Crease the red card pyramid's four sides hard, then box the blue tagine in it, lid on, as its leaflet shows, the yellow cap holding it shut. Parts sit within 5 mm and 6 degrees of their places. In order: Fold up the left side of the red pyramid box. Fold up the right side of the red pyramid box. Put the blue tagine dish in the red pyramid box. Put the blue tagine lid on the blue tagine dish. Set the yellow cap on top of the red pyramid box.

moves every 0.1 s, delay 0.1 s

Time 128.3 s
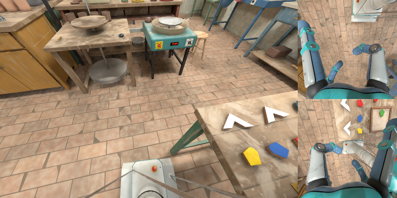C551 R546507305525596484446500416036t500475611i596500609m500525611r407500611e604452305 L424507280500600500583500445036t500525611i595500610m500475611r404500608e361454242 E488551

R500499499 L500499499 E366451
E361449
L500499501 E371453
R502498499 L501498500 E393461
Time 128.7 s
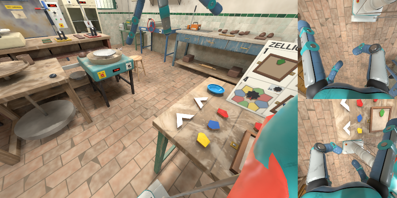C538 R497512318529596501501500400036t500475611i596500609m500525611r407500611e546456349 L409511229500600500600500500036t500525611i595500610m500475611r404500608e378458163 E455538

L502498499 E426473
hold
hold
hold
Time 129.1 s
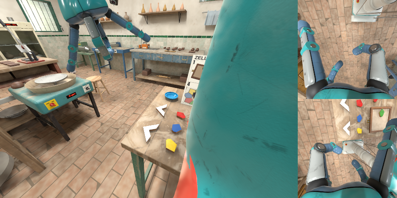C533 R475513314528596508526500403036t500475611i596500609m500525611r407500611e514458356 L412513206500600500597500525036t500525611i595500610m500475611r404500608e398460135 E440533

hold
R501499499
hold
hold
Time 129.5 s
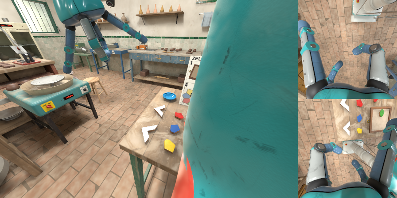C533 R475513314528596508527501404036t500475611i596500609m500525611r407500611e513458357 L412513206500600500597500526036t500525611i595500610m500475611r404500608e399460134 E440533

Rt500499501i499500501m500502501r499500499
Rt500490508i494500505m500511508r503500503
Rt500475513i486500510m500528514r511500508
Rt500460511i480500513m500537512r517500510
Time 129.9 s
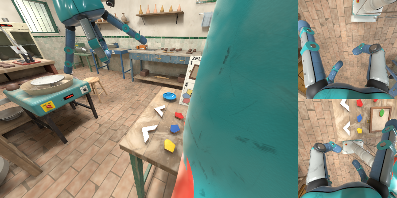C533 R475514314528596508527500404057t500465619i591500613m500535619r410500614e513458357 L412513206500600500597500526036t500525611i595500610m500475611r404500608e399460134 E440533

Rt500466505i482500510m500534505r517500509
Rt500476499m500524498
hold
Rt500495498
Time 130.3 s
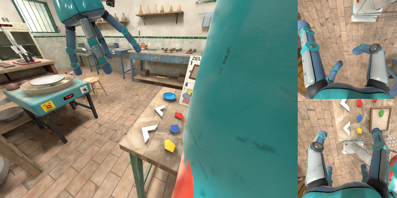C533 R475514314528596508527500404126t500429624i574500623m500570624r426500623e513458357 L412513206500600500597500526036t500525611i595500610m500475611r404500608e399460134 E440533

Rt500498499
R502500502500502500500t500508499i492500500m500495500r508500500
R505503506501506500500t500505500i488500500r511500500
R508505509502510501500t500505500i493500500m500495500r507500500
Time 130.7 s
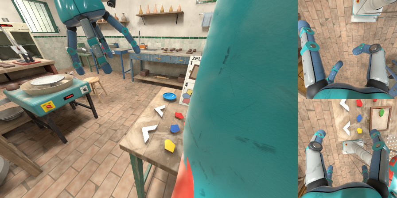C533 R475514315528596508522501403121t500434623i566500623m500568623r434500624e515458357 L412513206500600500597500526036t500525611i595500610m500475611r404500608e399460134 E440533

R509506511502512501500t500503500i496500500m500496500r504500500
R510507514502514501500i498500500m500496500r502500500
R512509516502516501500m500496500
R513510517502518501500i497500500r502500500
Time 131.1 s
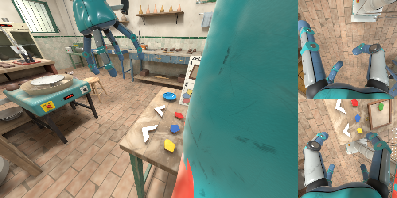C533 R480518321528596504501504400113t500437623i562500623m500563623r438500623e523459360 L412513206500600500597500526036t500525611i595500610m500475611r404500608e399460134 E440533

R513510517503518501500t500508502i486500502m500487502r514500502
R513510517503518501500t500501500i497500500m500498500r503500500
R513510517503518501500i503500499m500502499r498500499
R513510518502519501500t500498499i507500499
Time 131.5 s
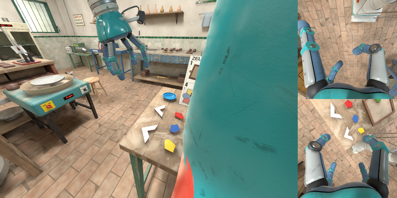C533 R485523329528596501473508404106t500439624i557500624m500558624r443500624e533460361 L412513206500600500597500526036t500525611i595500610m500475611r404500608e399460134 E440533

R513510518502518501500m500504499r495500499
R513510517503518501500
R513510517503518501500
R513510517502518501500
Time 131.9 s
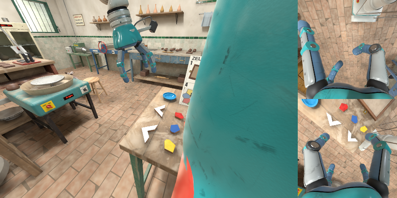C533 R491528336526596497447511416109t500439623i561500623m500561623r439500623e543460362 L412513206500600500597500526036t500525611i595500610m500475611r404500608e399460134 E440533

R513510518503519501500
R514510518503519501500
R513510517502518501500
R513510517502518501500
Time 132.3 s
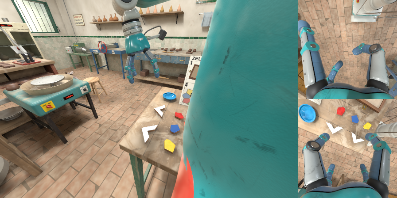C533 R497533344523597493426513435109t500439623i561500623m500561623r439500623e551460361 L412513206500600500597500526036t500525611i595500610m500475611r404500608e399460134 E440533

R513510517503518501500
R513510517503518501500
R513510517503519501500
R513510517503519501500
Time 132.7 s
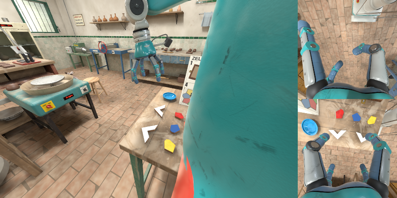C533 R501538351520598491412514455109t500439623i561500623m500561623r439500623e556460360 L412513206500600500597500526036t500525611i595500610m500475611r404500608e399460134 E440533

R513510517503518501500
R514510517502518501500
R514510517502518501500
R513510517503518501500
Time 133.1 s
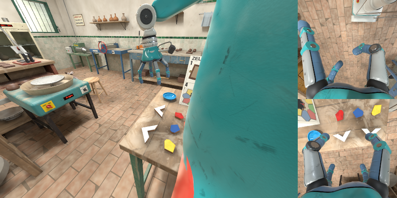C533 R508543360516598490402514486109t500439623i561500623m500561623r439500623e563459358 L412513206500600500597500526036t500525611i595500610m500475611r404500608e399460134 E440533

R513510517503518501500
R513510517503518501500
R513510517502519501500
R513510517502519501500
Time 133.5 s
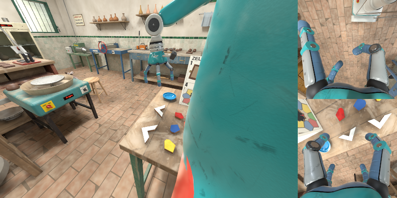C533 R513548367512599490402513515109t500439623i561500623m500561623r439500623e567459357 L412513206500600500597500526036t500525611i595500610m500475611r404500608e399460134 E440533

R513510517503518501500
R513510517503518501500
R513510517503518501500
R513510517503518501500e500500500
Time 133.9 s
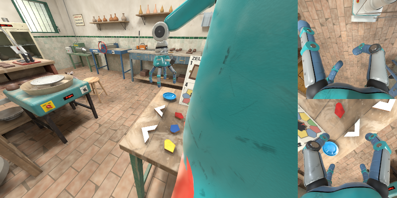C533 R518552374508599491409511539109t500439623i561500623m500561623r439500623e568459357 L412513206500600500597500526036t500525611i595500610m500475611r404500608e399460134 E440533

R513510517503518501500e500499500
R513510517502519501500
R513511516502519501500
R513510516503518501500
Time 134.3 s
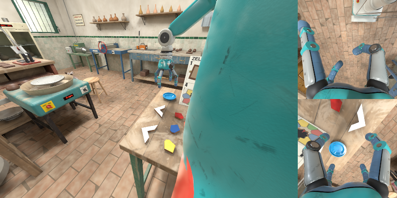C533 R525558383504600493426508567109t500439623i561500623m500561623r439500623e569460356 L412513206500600500597500526036t500525611i595500610m500475611r404500608e399460134 E440533

R513510517503518501500
R513510517503518501500
R512510516503518501500
R512509515502517501500
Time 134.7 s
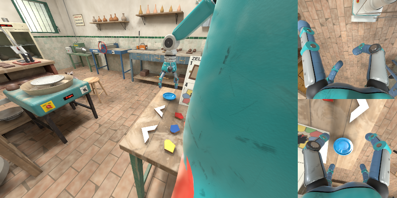C533 R530563390502600497447503585109t500439623i561500623m500562623r439500623e569462357 L412513206500600500597500526036t500525611i595500610m500475611r404500608e399460134 E440533

R510508513502514501500
R509507511502512500500
R508505509501511500500
R506503507501508500500
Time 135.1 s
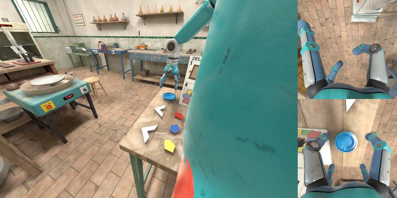C533 R534567396500600499465501594109t500439623i561500623m500561623r439500623e568464357 L412513206500600500597500526036t500525611i595500610m500475611r404500608e399460134 E440533

R503501503
hold
hold
R502507500
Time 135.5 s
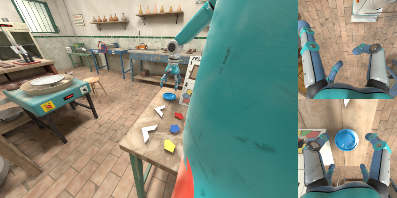C533 R535567397501600500468501595109t500439623i561500623m500561623r439500623e568464357 L412513206500600500597500526036t500525611i595500610m500475611r404500608e399460134 E440533

R503516500
R504526500
R504531501
R503531500
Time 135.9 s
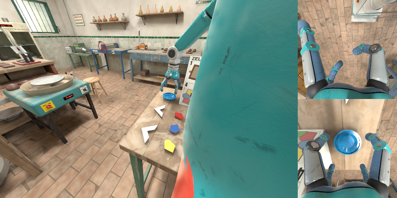C533 R536578397501600500467501594109t500439623i561500623m500562623r439500623e565472359 L412513206500600500597500526036t500525611i595500610m500475611r404500608e399460134 E440533

R501528499e488519503
R501522499
R500514500
R501506500
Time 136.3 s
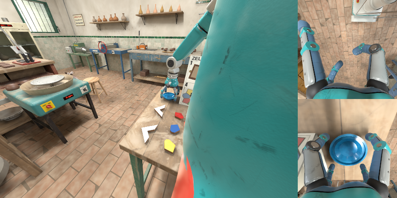C533 R536588397501600500467500594109t500439623i561500623m500562623r439500623e561479360 L412513206500600500597500526036t500525611i595500610m500475611r404500608e399460134 E440533

R501501499500500501500
hold
hold
hold
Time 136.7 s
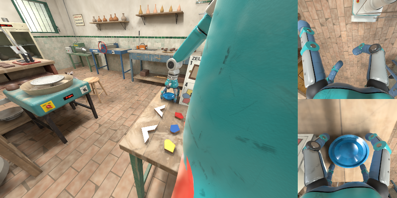C533 R537589397500600500467500594109t500439623i561500623m500562623r439500623e562479360 L412513206500600500597500526036t500525611i595500610m500475611r404500608e399460134 E440533

R500499500
Rt500506500i496500500m500495500r505500500
hold
Ri496500500m500495500r505500500
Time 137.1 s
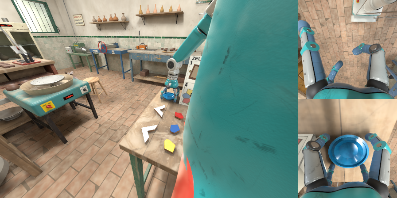C533 R536589397500600500467500594105t500442623i560500623m500560623r441500623e562479360 L412513206500600500597500526036t500525611i595500610m500475611r404500608e399460134 E440533

Ri495500500m500494500r505500500
Ri495500500m500494500r506500500
Rt500501500i495500500m500494500r506500500
Rt500502500i495500500m500494500r506500500
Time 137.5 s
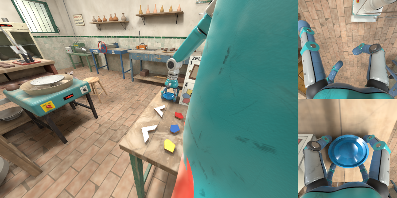C533 R536589397500600500467500594094t500445623i554500623m500552623r448500623e562479360 L412513206500600500597500526036t500525611i595500610m500475611r404500608e399460134 E440533

Rt500503500i495500500m500494500r506500500
Rt500503500i495500500m500495500r505500500
Rt500504500i495500500m500495500r505500500
Rt500504500i501500500m500495500r505500500
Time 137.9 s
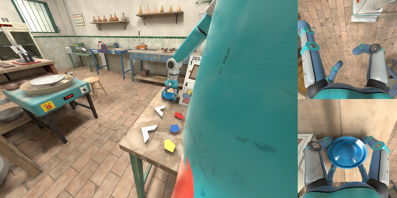C533 R536589397500600500467500594085t500448623i550500623m500547623r453500623e561479360 L412513206500600500597500526036t500525611i595500610m500475611r404500608e399460134 E440533

Rt500499500i499500500m500499500r501500500
Rt500503500i493500500m500494500r506500500
Rt500507500i486500499m500489499r511500499
Rt500511499i483500498m500485498r515500498
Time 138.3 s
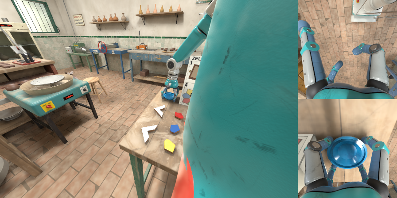C533 R536589397500600500467500594083t500449623i549500623m500545623r454500623e562479360 L412513206500600500597500526036t500525611i595500610m500475611r404500608e399460134 E440533

Rr515500498
Ri486500499
Rt500512499i486500498m500488498r513500498
hold
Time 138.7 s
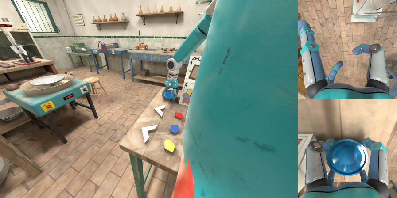C533 R536589397500600500467500594069t500454623i542500622m500537622r462500622e561479360 L412513206500600500597500526036t500525611i595500610m500475611r404500608e399460134 E440533

hold
Rt500510499
hold
R500500500
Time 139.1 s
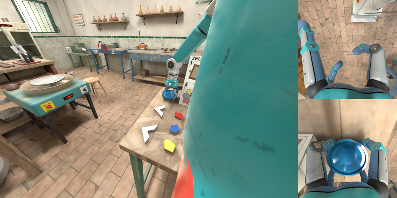C533 R536589397500600500467500594068t500455623i542500622m500536622r462500622e561479360 L412513206500600500597500526036t500525611i595500610m500475611r404500608e399460134 E440533

R500502500
R500503499
hold
hold
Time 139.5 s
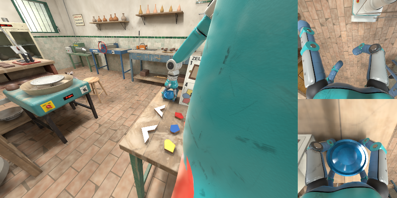C533 R536590397500600500467500594068t500455623i542500622m500536622r462500622e561480360 L412513206500600500597500526036t500525611i595500610m500475611r404500608e399460134 E440533

Rt500508499i490499499m500492499r508499499
R501499500t500503500i497500500m500497500r503500500
R501498500t500499500i501500500m500501500r499500500
R501497500t500498500i502500500m500502500r498500500
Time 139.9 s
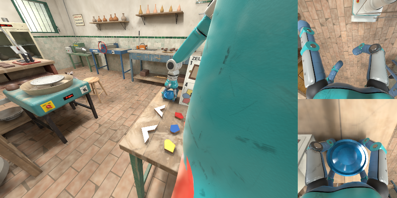C533 R536590397500600500467500594070t500454623i543500623m500537622r461500622e561480360 L412513206500600500597500526036t500525611i595500610m500475611r404500608e399460134 E440533

Rt500497500i503500500m500503500r497500500
R500497500t500496500i504500500m500504500r496500500
R500496500t500488500i513500500m500516501r484500501
Rt500487500i517500500m500520501r478500500
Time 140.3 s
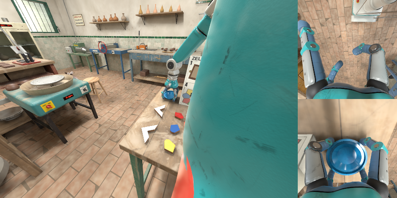C533 R536589397500600500467500594081t500448623i548500623m500543623r455500622e561480360 L412513206500600500597500526036t500525611i595500610m500475611r404500608e399460134 E440533

R501497500t500492500i512500500r484500500
R500497499r493500500
R500496499i501500500
hold
